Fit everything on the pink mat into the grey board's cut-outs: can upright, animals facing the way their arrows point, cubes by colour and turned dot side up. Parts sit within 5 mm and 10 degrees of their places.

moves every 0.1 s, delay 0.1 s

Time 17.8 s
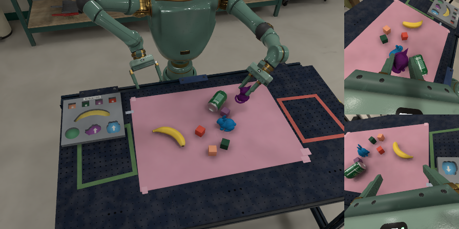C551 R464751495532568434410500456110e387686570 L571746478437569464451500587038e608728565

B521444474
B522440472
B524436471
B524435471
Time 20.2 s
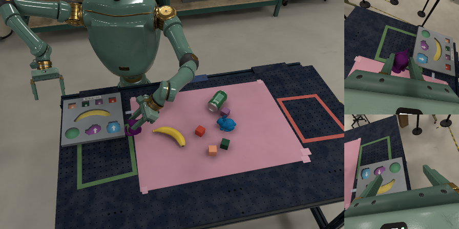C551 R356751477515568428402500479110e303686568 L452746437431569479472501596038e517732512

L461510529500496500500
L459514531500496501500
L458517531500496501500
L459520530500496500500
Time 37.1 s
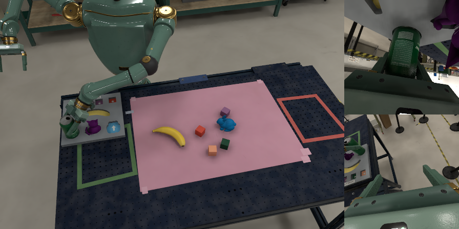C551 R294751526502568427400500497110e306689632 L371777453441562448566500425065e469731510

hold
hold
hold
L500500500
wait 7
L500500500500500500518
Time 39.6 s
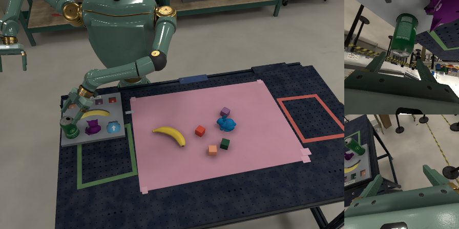C551 R294751526502568427400500497110e306689633 L381759458441561448569506428083e485720506

L539495507510487510500
L541498507511487511500
L542499506511487511500
L542499506511486511500e540513508
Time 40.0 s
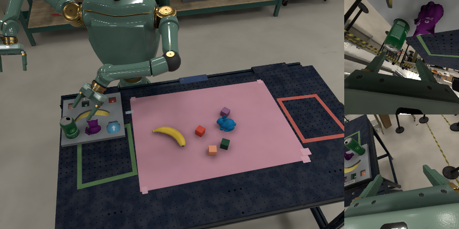C551 R294751526502568427400500497110e306689633 L397757461441560446578526444083e502723507

L541499506511486510500e538514510
L541499506511487510500e537512512
L541500506511487511474
L542501507511486511500
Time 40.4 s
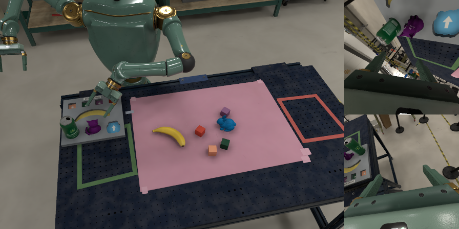C551 R294751526502568427400500497110e306689633 L414756463443560444582546465083e518728512

L542501507511486511500
L541501506511486511500
L541501505511487511500
L541502502511487511500
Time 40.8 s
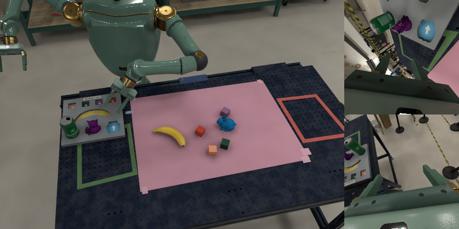C551 R294751526502568427400500497110e306689632 L431757466444559442577562489057e533731520

L540502500511487510500
L540502497511486510500
L540502495510486511500
L541503495510487511500
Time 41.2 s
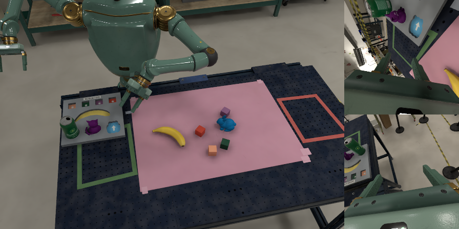C551 R294751526502568427400500497110e306689632 L448758466447560441566573514057e544733530

L543503497511487510500
L544504499511487510500
L544504501510487511500
L544504503510486511500
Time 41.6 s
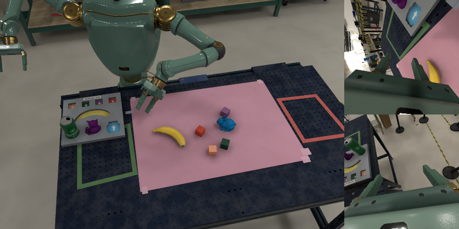C551 R294751526502568427400500497110e306689632 L466759465448561440549579537057e554731542

L544504506510486510500
L544505508511487510500
L544505510511487510500
L543505513511487511500
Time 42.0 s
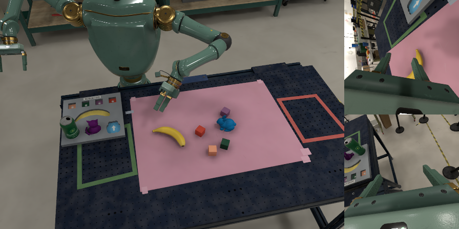C551 R294751526502568427400500497110e306689632 L485761467451562439528578557057e562726556

L541505515510487511500
L539506517510487511500
L537507518510487510500
L536507518511487510500
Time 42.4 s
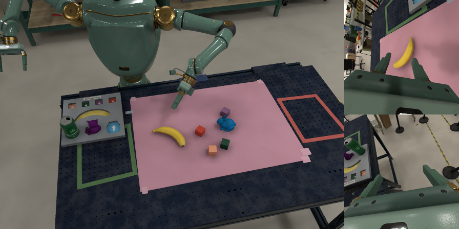C551 R294751526502568427400500497110e306689632 L502763474452563439503571571057e567718570

L536508517511487510500
L537508514511486511500
L539508511511486511500
L540508509511487510500
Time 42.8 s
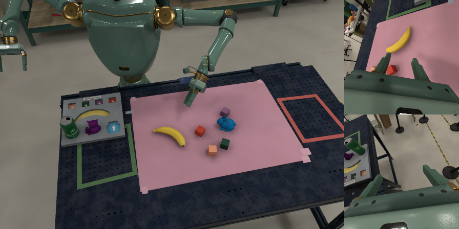C551 R294751526502568427400500497110e306689632 L517767480454565440478557579057e568710579

L541508507510487510500e500496512
L541509507510487511500e500499510
L540509507511487511500e500499507
L541510507511487510500e500499504
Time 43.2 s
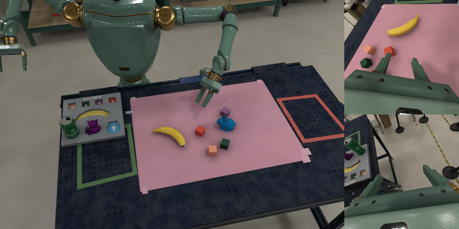C551 R294751526502568427400500497110e306689633 L535770483455567441455539580057e568709583

L540510507510487510500e500500503
L540511508510486510500e500502503
L540510508511486510500
L538510507510487510500
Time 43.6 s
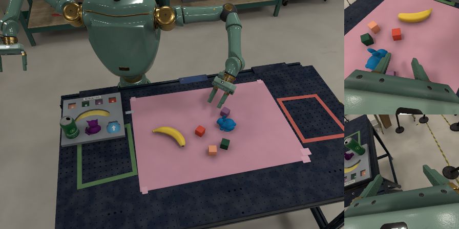C551 R294751526502568427400500497110e306690633 L552775486455569443435519574057e568709584

L535510506509488509500
R500500500 L526508504507491507500
L517505503505494505500
L508502502
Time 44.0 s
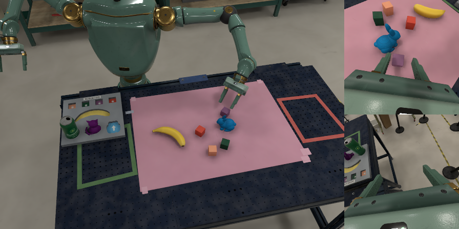C551 R294751526502568427400500497110e306690633 L565778489455570445424502564057e568711582

hold
hold
L500500500
L499503499
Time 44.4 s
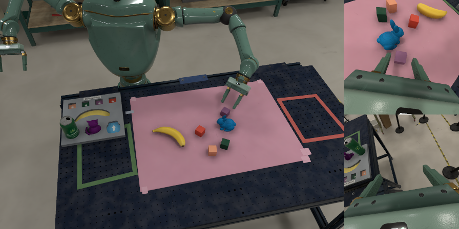C551 R294751526502568427400499497110e306690633 L566779489455570445423500563057e568711582

L498508497500499500500
L496515495
L495520494500499500500
L494521494
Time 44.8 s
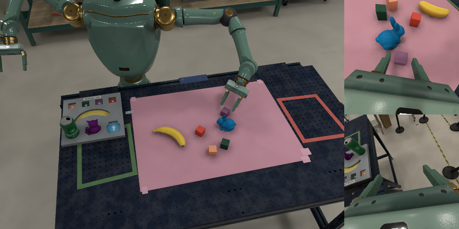C551 R294751526502568427400500497110e306690633 L564784487455570444422500563057e568713579

L495519494
L496513496
L498507498
hold
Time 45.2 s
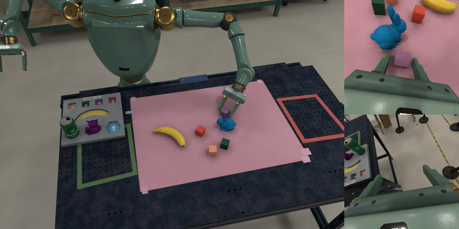C551 R294751526502568427400500497110e306690633 L563790485456570444422500562057e568716576

L500501500
L501500500500500499468
hold
hold
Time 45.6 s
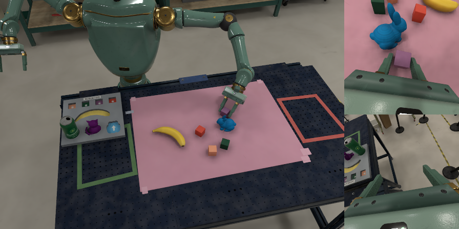C551 R294751526502568427400499497110e306690633 L563791485456571444422501562036e568716576

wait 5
L500499501
hold
hold
hold
R502498496500499498500 L500494500
R506495492499498497500 L499488500
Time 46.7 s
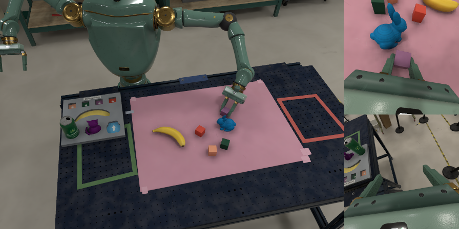C551 R294751526502568427400500497110e306690632 L563791485456571444422501562036e568716576

R511492485498497495500 L495479499501499501500
R516489479497496493500 L489472498503498503500
R522486474497494491500 L478470495506497507500
R527485472496493490500 L467472492509495510500
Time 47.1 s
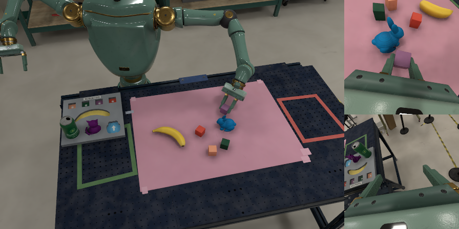C551 R300748518512565425401508491110e302694627 L560781485456571445421497561036e568713579

R531486472496493490500 L459475489511494512500
R534486474495493490500 L455476488512493513500
R535487476495493490500 L454477488512493514500
R536487477496492490460 L454478489512492514500
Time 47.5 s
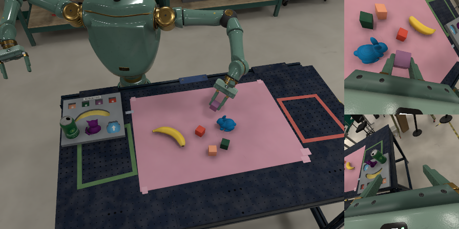C551 R313742507528557423404522481110e297701619 L542771480448571452418474551036e568714576

R538489477496493490460 L453478488512492514500
R538490478496493490460 L453479488512492514500
R538490480496493490500 L454480488512493513500
R539490481495493490500 L454480488512493513500
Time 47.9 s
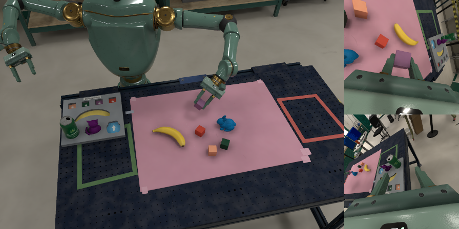C551 R329738496544548424411534469059e293708607 L523762475439567458421450535036e567718568

R540491481495493490500 L454480487512492514500e494508476
R540492482496493490500 L454481487512492514500
R539492482496493490500 L454481488511492514500
R538494481495493489500 L454483488512492513500
